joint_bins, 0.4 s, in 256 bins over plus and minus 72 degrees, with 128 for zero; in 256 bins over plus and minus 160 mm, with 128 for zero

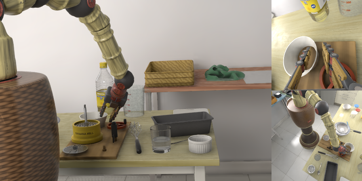R joints 1 77 14 56 85 38 79, 845 156 64, 39 61 -69, 53 -76 -37, 34. Torso joints 400. Base. Camera -827 -961 595, 85 49 -21, 49 -87 -6

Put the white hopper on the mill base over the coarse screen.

128 128 128 128 128 128 128 0 128 128 128 128
